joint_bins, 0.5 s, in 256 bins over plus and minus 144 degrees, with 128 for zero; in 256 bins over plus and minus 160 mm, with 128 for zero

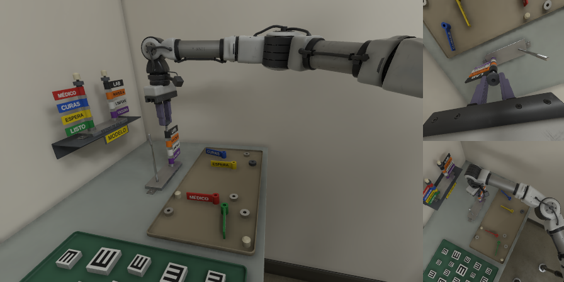R joints 13 98 -92 55 -83 93 -164, 886 171 186, 0 0 -100, -45 89 0, 25. Torso joints 658. Camera 256 467 381, 73 -57 -38, -63 -78 -5

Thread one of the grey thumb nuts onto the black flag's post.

128 127 128 128 128 127 124 0 128
